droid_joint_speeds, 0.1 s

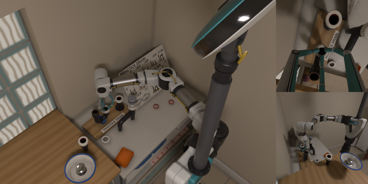R joints 95 21 -97 73 93 -84 -118, 709 -96 136, 0 0 -100, -98 18 0, 22, tips 0 -17 199, 15 9 199, -15 9 199. Torso joints 313. Base. Camera -142 495 1522, 44 -46 -77, -72 -69 0

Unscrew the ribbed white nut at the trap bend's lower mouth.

[-0.03, -0.05, 0.08, -0.05, -0.07, -0.14, -1.69, 0.68, 0.000, 0.000, 0.000, 0.000, 0.000, 0.000, -0.014, 0.008, 0.001, 0.000, 0.000, 0.000, 0.00]
